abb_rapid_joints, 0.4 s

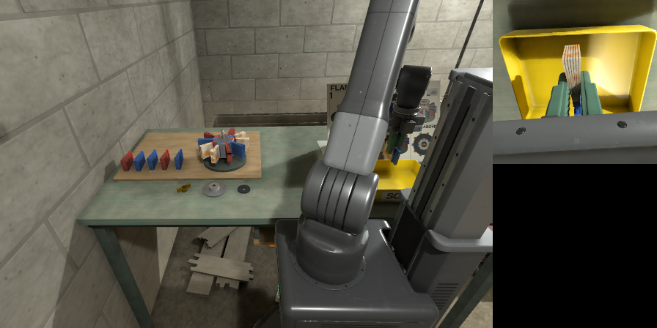R joints 120 36 93 1 52 -34, -226 -368 116, 1 0 -100, -100 -6 -1, 11. Torso joints 466. Base. Camera 214 399 558, 4 -84 -54, -100 -3 -3
MoveAbsJ [120.0,35.9,92.7,0.5,51.7,-33.7], vmax, fine, tool0;
g_MoveTo 10.8;
Set_torso [466.4];
Set_base [0.0,0.0,0.0];

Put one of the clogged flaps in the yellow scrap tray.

MoveAbsJ [127.4,39.5,88.2,0.0,52.2,-39.2], vmax, fine, tool0;
g_MoveTo 0.0;
Set_base [-0.1,0.1,0.0];
